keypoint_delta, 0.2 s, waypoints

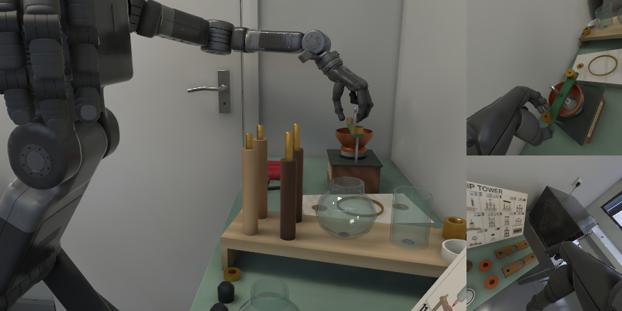R -111 28 279, 0 100 0, 36 0 -93, 96, tips 15 -12 123, 21 106 124, 4 106 125, -13 107 122, -28 104 102. L 312 190 1066, 5 100 0, -78 4 63, 31, tips 15 -24 124, 24 -70 126, 6 -70 125, -10 -41 64, -22 -39 58. Base. Camera 377, -1 26 96, 100 3 0

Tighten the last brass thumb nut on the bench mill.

R500500500 L500500497487499488513499517t500500500i500500500m501500500r500500501l500500501 B500500500
